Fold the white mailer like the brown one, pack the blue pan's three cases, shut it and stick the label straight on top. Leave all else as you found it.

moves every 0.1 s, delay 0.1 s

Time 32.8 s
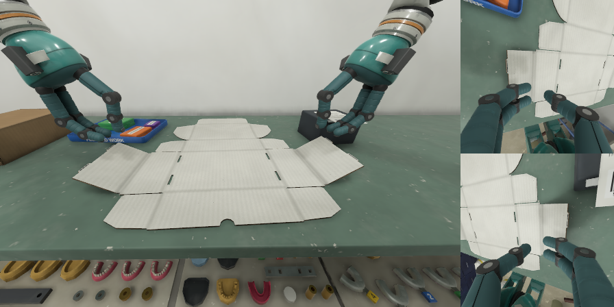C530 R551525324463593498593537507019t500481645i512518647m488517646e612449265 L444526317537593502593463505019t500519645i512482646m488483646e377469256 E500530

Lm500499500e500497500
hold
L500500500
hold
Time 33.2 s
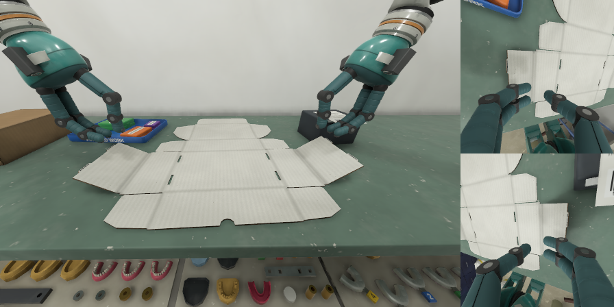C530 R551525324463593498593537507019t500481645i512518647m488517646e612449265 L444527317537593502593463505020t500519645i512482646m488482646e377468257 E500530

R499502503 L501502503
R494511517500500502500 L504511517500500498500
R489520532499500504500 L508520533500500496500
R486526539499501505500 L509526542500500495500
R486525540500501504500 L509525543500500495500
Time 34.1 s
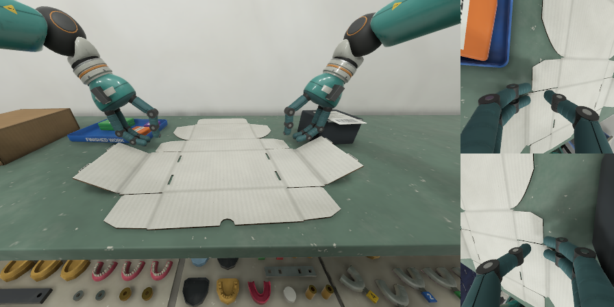C530 R542541349453588496588547506019t500481645i512518647m488517646e589471282 L450542344547588502588453505020t500519645i512482646m488482647e397482274 E500530

R498510501 L503510501501500500500
R493504499 L506504499
R491503499 L509503500
R491503500 L509503501
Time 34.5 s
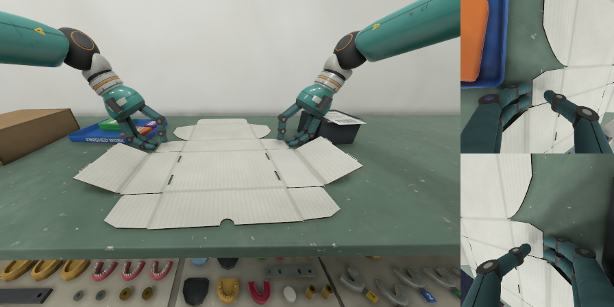C530 R540544350453588497588547506019t500481645i512517646m488517646e587472282 L452546345547588503588453504019t500519645i512483646m488483646e399484275 E500530

R493503500 L507503500
Rm500501501 L506503500i500499501m500499501
hold
hold
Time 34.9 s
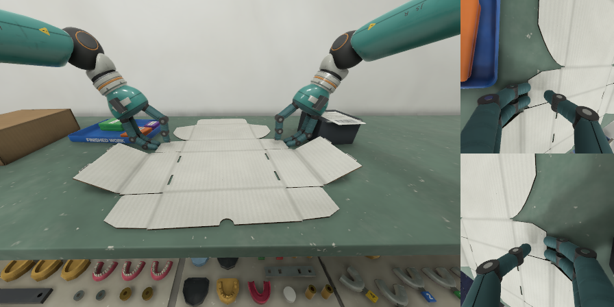C530 R539544350454589498589546505020t500481645i512518646m488518646e587472283 L453546345546589503589454504021t500519645i512482646m488482646e399484275 E500530

Lm500500501
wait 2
R495498500 L505499500i500501501
R494494499 L505494500
R495491499 L505491500m500501501
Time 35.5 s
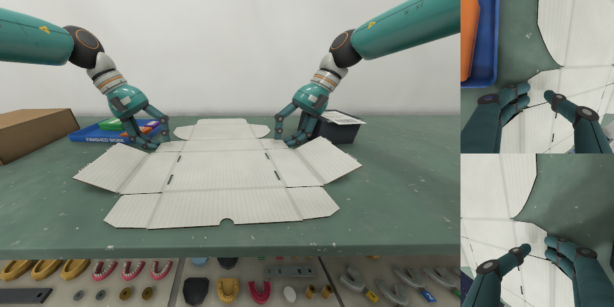C530 R538543349454589497589546505022t500481645i512521647m488521647e587471282 L453544345546589502589454504022t500519645i512480647m488480647e399483275 E500530

R495489500i500497500m500497500 L505489500
R494487500500500500500i500496499m500496499 L505488500500500500500i500505499m500504500
R493488499500500499500i500494499m500495499 L507488500500500501500m500505499
R491488499500500498500m500493498e495486501 L509487500500500502500i500507498m500506498
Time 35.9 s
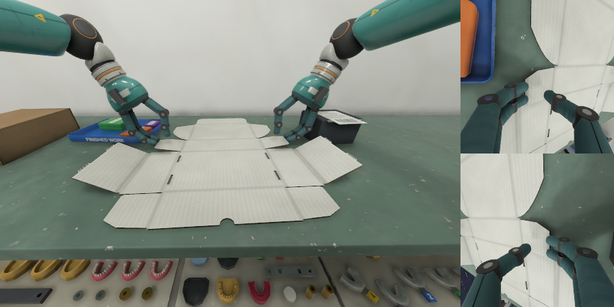C530 R537538350455589498589545505024t500481645i512522648m488522648e588468282 L454540345545589502589455505024t500519645i512478648m488478649e399481275 E500530

R489486499500500496500i500492498 L512486500500500504500m500507498
R484484498500499494500m500492498 L516484500500501506500i500508497m500508497
R481486498500499493500i500492497m500492497 L519486500499501507500i500509497m500508497
R477489498500500492500i500492498m500492498 L523488501499500508500m500508497
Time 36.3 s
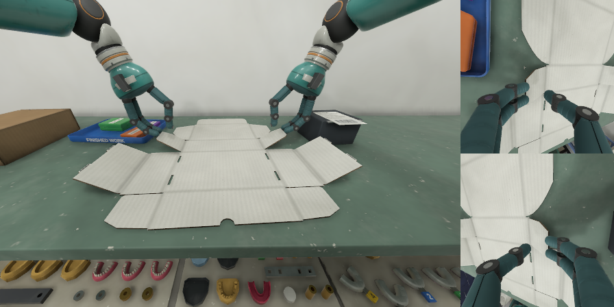C530 R533532349464593498593536506021t500481645i512519647m488519647e583461284 L458534345536593502593464504021t500519645i512481647m488481647e403475278 E500530

R474491497500500492500i500493498m500493498 L526491501499500508500i500507498
R472496497500500492500 L529496501499500507500
R472501498500500494500m500498500 L529500501499500506500m500502501
R474504498500500500500i500502501m500502501 L527504500500500500500i500498501m500498502
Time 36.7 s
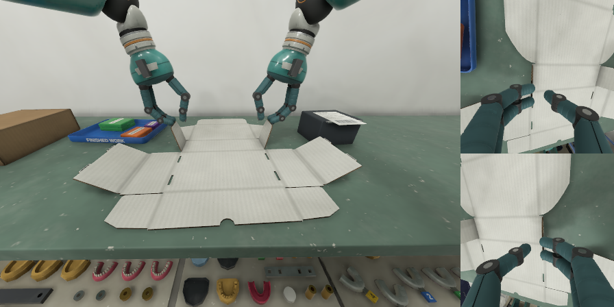C530 R523528349474597499596526506012t500481645i512510644m488510643e573456286 L469530346526597502596474505012t500519645i512490643m488490643e413471283 E500530

R477506498499500506500i500505503m500505503 L523507500500500493500i500495502m500495503
R481508498499500513500i500507503m500507503 L519509500500500487500i500493503m500492504
R484511498499500517500i500509503m500509503 L516511501501500484500i500491504m500490504
R488514498498500518500i500510503m500510503 L513514500501500483500i500490504m500489504
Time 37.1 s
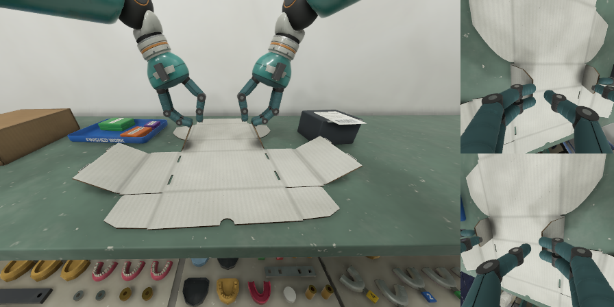C530 R513530348459591498591541506013t500481645i512511645m488511645e574462286 L479532346541591502591459504013t500519645i512488645m488490644e413476283 E500530

R491516499498500516500i500510503m500510503 L510516500501500484500i500491503m500488504
R492515500500500512500i500507502m500503501 L508515501501500487500i500498500m500492502
R494517500500500507500m500499500 L506517501500500492500m500495501
R495518500 L505519500
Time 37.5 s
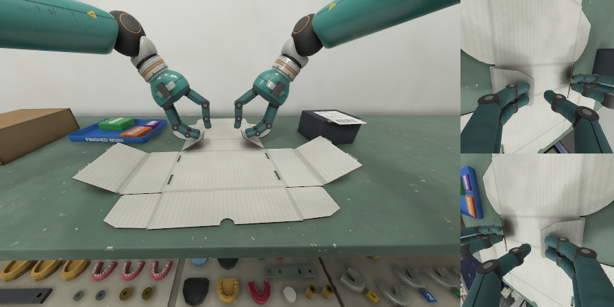C530 R509537348444582496582557506022t500481645i512521647m488520647e576471285 L482539346557582503582443504022t500519645i512481647m488479648e411485281 E500530

R497517500i500501500 L503517500i500501500m500499500
R498511499 L501511500
R502503500i500499500 L499503500m500499500
R511489500500500498500 L490489499500500503500m500499501
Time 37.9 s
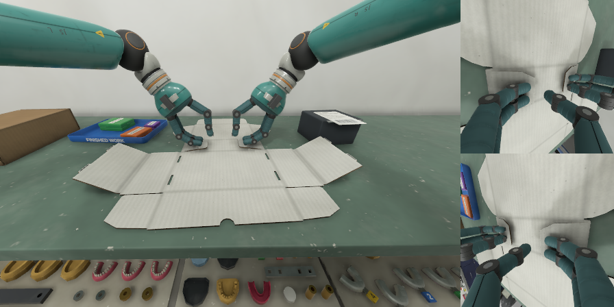C530 R509541348443582496582557506020t500481645i512519647m488518647e575474286 L483542346557582503582443504021t500519645i512482647m488481647e413487280 E500530

R523474502500501495500 L478475498500500505500
R531468502500500494500 L469469498500500506500
R535475501500500494500i500499500 L464475497499500506500m500502499
R538480502500500494500i500498499 L462479498499500505500
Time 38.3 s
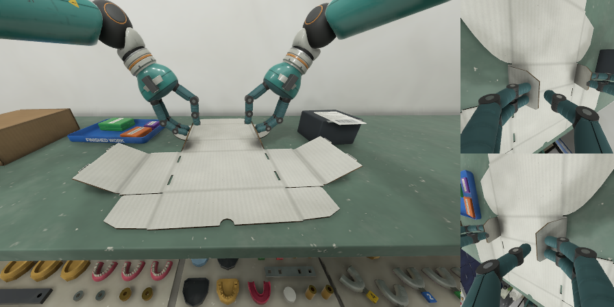C530 R521530348450586497586550505021t500481645i512520647m488518647e582465284 L471532346550586503586450504021t500519645i512482647m488480648e405479279 E500530

R538482500500500496500e519481493 L463481495500500504500
R529495482500500498500 L474495479
R518508463 L486509462m500501500
R513515453 L492516452e464501472
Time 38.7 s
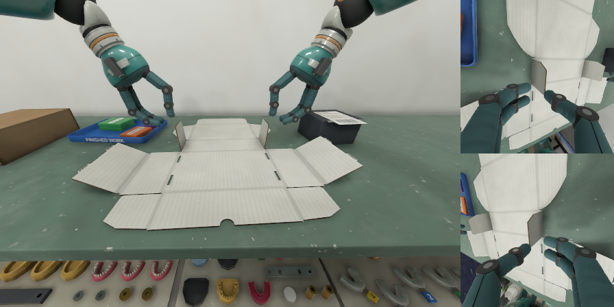C530 R533527341453588498588547505020t500481645i512518647m488518647e596458278 L459529337547588503588453504020t500519645i512482647m488481647e393476271 E500530

R513515452 L493515452
R513515452 L493516452
R513517453 L493517452
R512516453 L493515452
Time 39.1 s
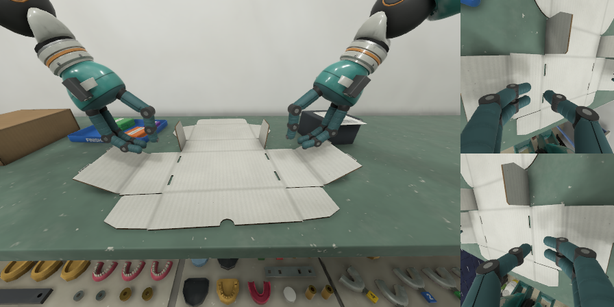C530 R539534321453588498588547505020t500481645i512518647m488518647e611455268 L456536316547588503588453504020t500519645i512482647m488482647e379476259 E500530

R512515453 L493515453500501501500
R513515453e522495477 L493516453
R513516456e518496479 L494516455499500500500
R507516472 L496517472
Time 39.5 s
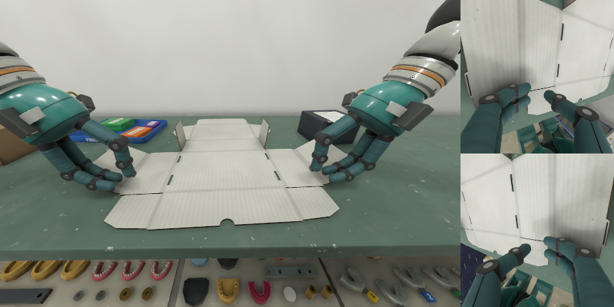C530 R545541301453588498588547505020t500481645i512518647m488518647e621453258 L453542296547588503588453504020t500519645i512482647m488482647e370474246 E500530

R502515490 L499516491
R496511500 L504512500
R492505501 L507505502
R490503500 L511504501
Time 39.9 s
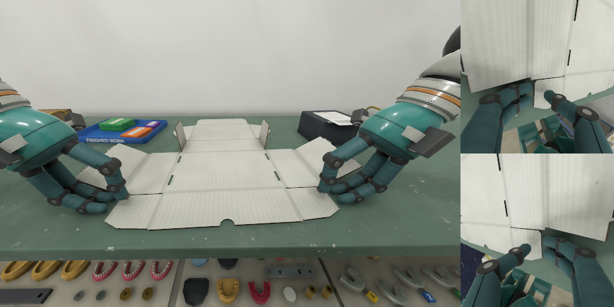C530 R544545298453588498588547505019t500481645i512517646m488517646e621455258 L454546293547588503588453504018t500519645i512484646m488484646e370476246 E500530

R490502499 L511504501i500497501m500497501
R493502500i500501501m500502501 L508504501
Ri500501501 Lm500497502
Li500498501
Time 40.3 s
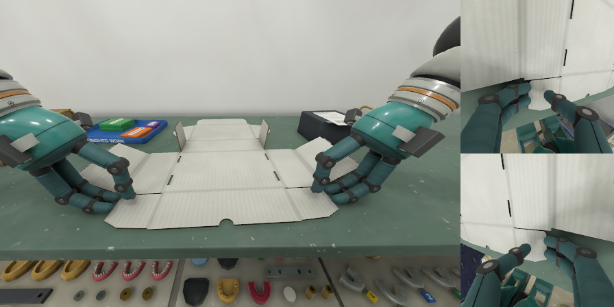C530 R542544298454589498589546505020t500481645i512518646m488518646e619455260 L455546294546589502589454505020t500519645i512482646m488483646e371477248 E500530

Li500498502m500498502
L505503500
R496498500 L505499500m500497502
R495494500 L504494500m500498502
R495491500 L504491500
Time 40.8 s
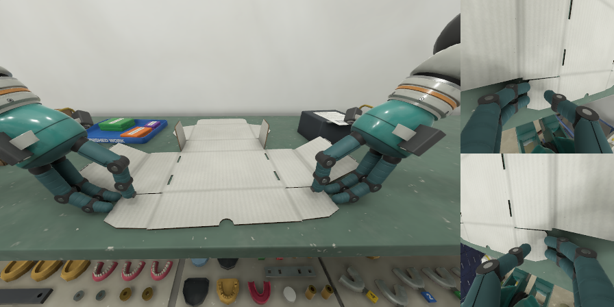C530 R541543298454589497589546505022t500481645i512520647m488520647e619454259 L456544293546589502589454505023t500519645i512479648m488479648e371476248 E500530

R495489500i500497500 L504490501
R495488500500500500500i500496499m500496499 L505489501501500500500i500504499m500503499
R494488500500500499500i500495499 L506488501500500501500i500505498m500505499
R492487500500499497500i500494498m500494498 L508486501500500502500i500507498m500506498
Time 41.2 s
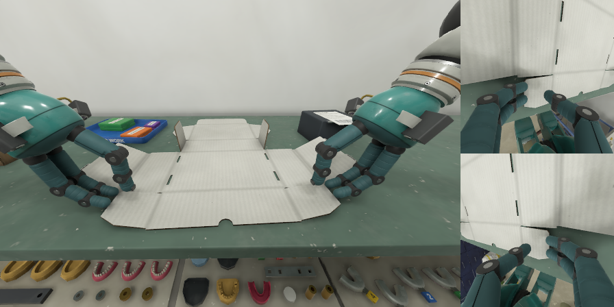C530 R540539298455589498589545505023t500481645i512522648m488522648e619452259 L457540293545589502589455505026t500519645i512477649m488477649e371474248 E500530

R489486500500499496500i500493498 L511486501500500504500i500508497m500507498
R485485500500500494500i500492498m500493498 L514485501500500506500i500509497m500509497e511492518
R482485500500500493500i500492498m500493498e480482514 L518485502500500507500i500509497m500509497
R477487499500500492500i500492498m500492498 L523487502499500508500i500509497m500509497
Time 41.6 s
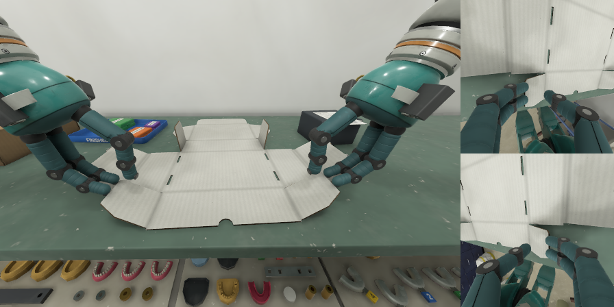C530 R536532298464593498593536505022t500481645i512520647m488520647e614445262 L461533294536593502593464505023t500519645i512480647m488479647e376471255 E500530

R474490499501500492500i500492498 L526490502499500508500i500508498m500509498
R472496499500499493500 L528495502499500507500
R472500499500499494500 L529500502500500505500
R473504499500500500500i500501502m500502502 L527504502500500500500i500498501m500499502
